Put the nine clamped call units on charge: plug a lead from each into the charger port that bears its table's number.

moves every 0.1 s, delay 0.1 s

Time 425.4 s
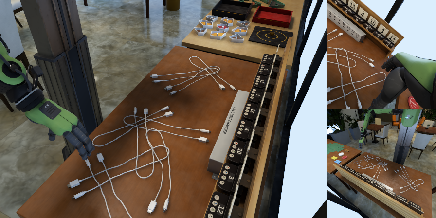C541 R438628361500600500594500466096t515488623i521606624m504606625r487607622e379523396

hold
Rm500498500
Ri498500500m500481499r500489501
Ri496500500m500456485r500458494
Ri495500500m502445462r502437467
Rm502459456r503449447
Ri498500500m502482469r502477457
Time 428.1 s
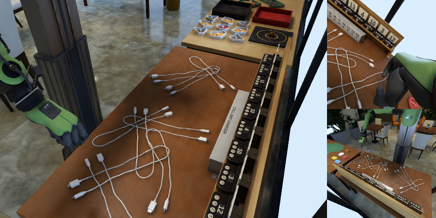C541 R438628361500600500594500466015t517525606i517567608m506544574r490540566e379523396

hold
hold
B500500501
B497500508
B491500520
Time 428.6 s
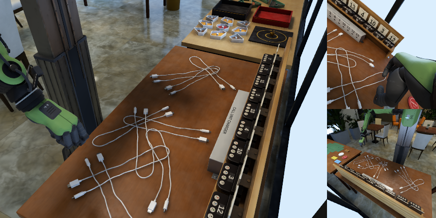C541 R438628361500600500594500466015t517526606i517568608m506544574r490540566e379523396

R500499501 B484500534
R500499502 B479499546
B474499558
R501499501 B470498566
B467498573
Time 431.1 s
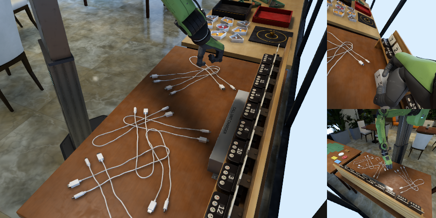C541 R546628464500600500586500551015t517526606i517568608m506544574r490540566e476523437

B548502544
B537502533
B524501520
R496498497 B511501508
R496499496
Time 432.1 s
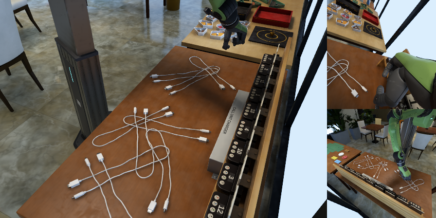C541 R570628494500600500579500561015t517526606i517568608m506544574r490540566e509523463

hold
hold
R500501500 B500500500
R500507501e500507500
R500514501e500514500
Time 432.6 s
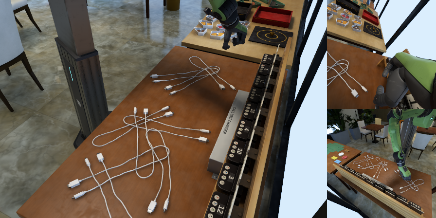C541 R570628493500600500579500561015t517526606i517568608m506544574r490540566e509524463

R500521500e499520499
R500526500e498525498
R501530500e496527497
R501528501e497526498
R502526501e500523500
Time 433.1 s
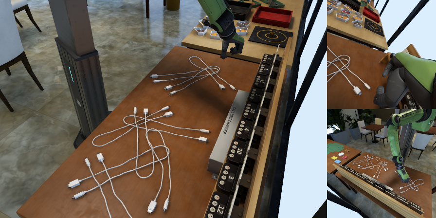C541 R570640493501600500579499561015t517526606i517568608m506544574r490540566e508534462

R503525502e501522500
R502526501e500523500
R502527501e499524499
R502526501e499523500
R502524501e501522501
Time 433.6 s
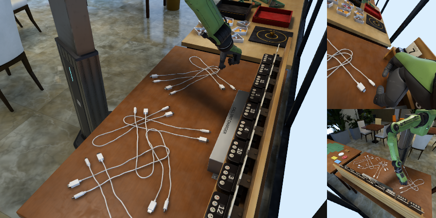C541 R570653493501600500579499561015t517526606i517568608m506544574r490540566e508547462

R502519501e504519503
R502511501e503511502
hold
hold
hold
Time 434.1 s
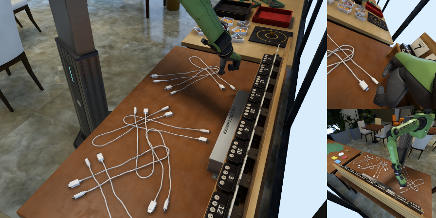C541 R571659494500600500579500562015t517526606i517568608m506544574r490540566e509555463

hold
hold
R501502500502507499500
R503503500504515498500
R503504500506518498500
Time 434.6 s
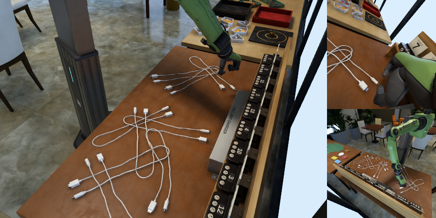C541 R571659494501600502583498556015t517526606i517568608m506544574r490540566e509555462

R503504500506518498500
R503505500506518498500
R503505501506518497500
R502504501507517497500
R502504501507517498500
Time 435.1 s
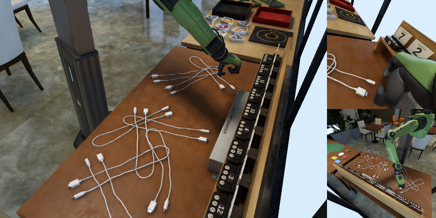C541 R573662494507599512596490526015t517526606i517568608m506544574r490540566e502563458

R502504500507517498500
R503505501506518498500
R502505501506518498500
R502505502506518499500
R502505502507517499500
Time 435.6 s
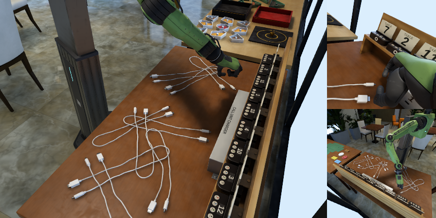C541 R574664495516597520599486493015t517526606i517568608m506544574r490540566e495573457

R502505501507517499500
R502506501506518499500
R502505502506518499500
R502505503506518499500
R502505502506518499500
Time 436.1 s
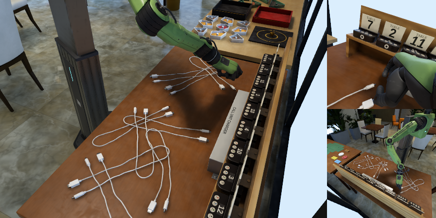C541 R576666496525594525591487460015t517526606i517568608m506544574r490540566e489584459

R502506502506517499500
R502505502506517499500
R501505502506518500500
R501505503506518500500
R501505503505518500500
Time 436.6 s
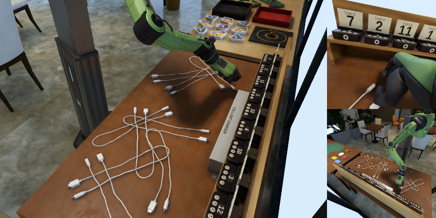C541 R577669497534591526573492432015t517526606i517568608m506544574r490540566e486594464

R501504502505518500500
R500504502505518500500
R500503503504518501500
R499503503504519501500
R499503503504519501500
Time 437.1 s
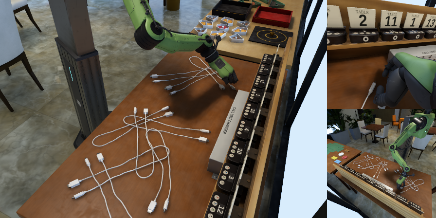C541 R577671498541589522547500412015t517526606i517568608m506544574r490540566e486603472

R499503503503518501500
R499502503503518502500
R498502503503519502500
R498501504503519502500
R497501505502518502500
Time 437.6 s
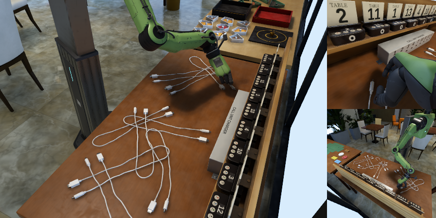C541 R576673499544589513515507401015t517526606i517568608m506544574r490540566e489610482

R497501505502518503500
R497500505502519503500
R496500505502519503500
R495500505501518503500
R495499506501518503500
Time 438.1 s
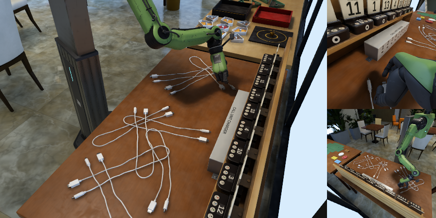C541 R575673502542591502481511402015t517526606i517568608m506544574r490540566e494614493

R495498507500519503500
R495498507500519503500
R494497508500518504500
R493496508499518504500
R493495509499518504500
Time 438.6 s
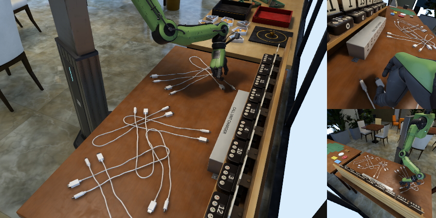C541 R572672505535593490449510414015t517526606i517568608m506544574r490540566e500615504

R493496509498518505500
R493502508499516505500
R494507506499512504500
R496506503499507502500
hold
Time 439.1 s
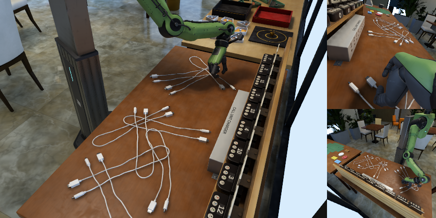C541 R568673508525595480428504430015t517526606i517568608m506544574r490540566e507613514

hold
hold
R503505495499503501500
R505511490499507501500
R505514489499509501500
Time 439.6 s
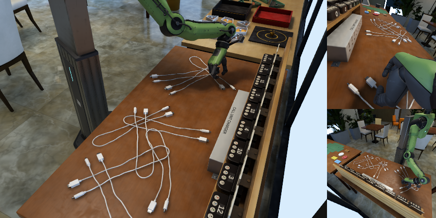C541 R568675507522595478425502434015t517526606i517568608m506544574r490540566e508612516

R504514490500508501500
R503515493501507500500
R502515495501505499500
R500514498501503498500
R500512500501501498500
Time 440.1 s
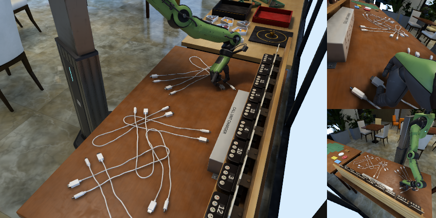C541 R570683503519595476417503444015t517526606i517568608m506544574r490540566e516606522

hold
hold
R500500500
hold
hold
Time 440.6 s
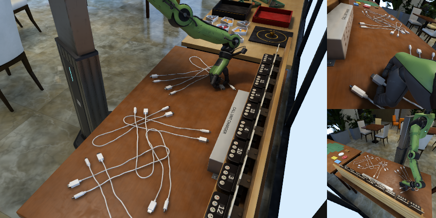C541 R570685503521595477417505445015t517526606i517568608m506544574r490540566e517605523

R501502500500499500500
R501503500
R500503500500500500500e501501500
Re501498501
hold
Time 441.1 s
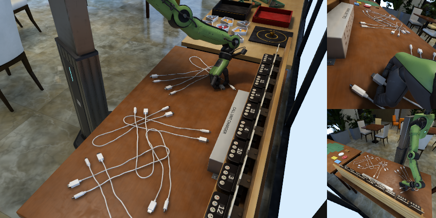C541 R570686503521595477417505444014t517526606i517567608m506544574r490540566e517606523

R500501500
hold
R500500500
Ri500501500
hold
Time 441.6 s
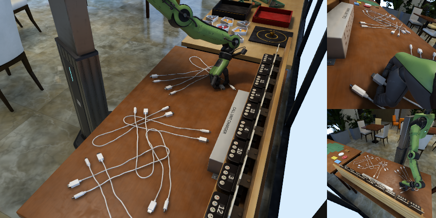C541 R570686503521595478417505444015t517526606i517568608m506544574r490540566e517606523

hold
Rt500505500i500495500
hold
hold
Ri501495500
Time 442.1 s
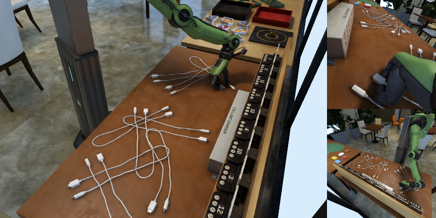C541 R570686503521595478417505444009t517530607i518564608m506543574r490540566e517606523

Ri501495500
Ri500498500
Rt501505497i501495497m500500499r500500499
Rt502512494i502489493m500500497r500500497
Rt502514493i503486492
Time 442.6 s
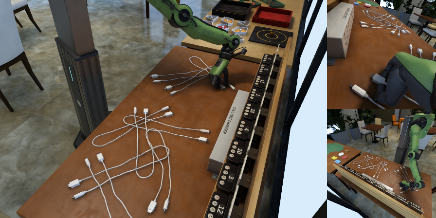C541 R570686503521595478417505444006t517531606i518561607m506543573r490540565e517606523

Rt501509496i501490495m500500497r500500497
Rt501508497i501491496m500500497r500500497
Rm500500497
Rm500500497r500500497
Rm500500497r500501497
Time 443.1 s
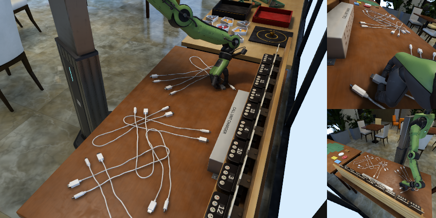C541 R570686503521595478417505444005t517532606i519561608m506544568r490540561e517606523

hold
Rm500500497r500501498
hold
Rm500501498r500501498
hold
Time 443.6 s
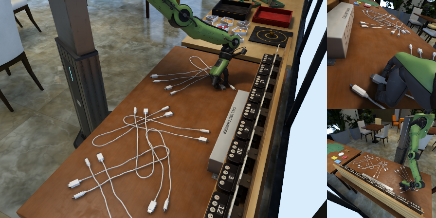C541 R570686503521595478417505444005t517532606i519561608m506544564r490541557e517606523

R500495500
R501488500499501502500
R501479499498500503500
R502473496498496505500
R501473491499491506500i501490495m500501499r500501500
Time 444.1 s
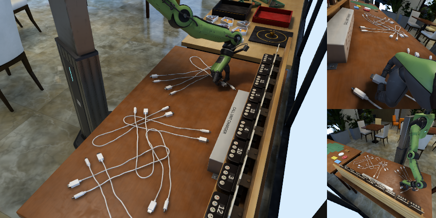C541 R570681503519595476417502445005t517532606i519561608m506545564r490542556e517606522

R503478486500486506500t502510495i502488493
R504483483500483504500t502512494i502486492
R504488483500482503500t502511495i502487493
R504490483500482502500t502507497i501491495r500500499
R504491483499482502500
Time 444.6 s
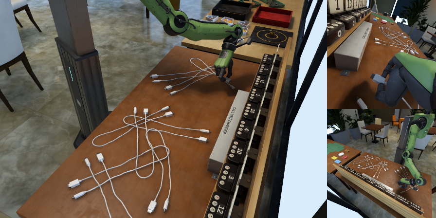C541 R572671496516597479433496426006t518532606i518561608m506546563r490543556e512609511

R504491483499482502500
R505492483498482502500t501507497
R504494487498486501500
hold
hold
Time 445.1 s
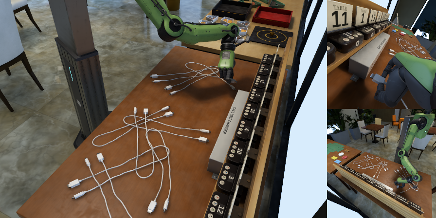C541 R574666487519597483460491409006t518532606i518561608m506546563r490543555e506609499

R500499501500500500500
hold
hold
hold
B500500498
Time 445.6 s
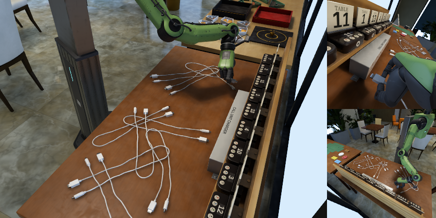C541 R575666487519597483460491409006t518532606i518561608m506546563r490543555e506609499

B502500488
B504500472
R500501499 B505500460
B504500462
R499500499 B503500477
